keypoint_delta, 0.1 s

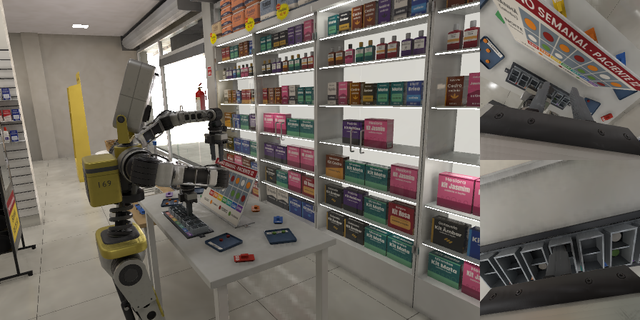R -267 564 1472, 0 100 -1, 49 0 -87, 0. L -124 307 1538, 0 100 0, 76 0 -65, 40. Base. Camera 589, -1 20 98, 100 5 0

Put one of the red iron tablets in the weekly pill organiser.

R500478500500500500500500500 L500500500 B500500500
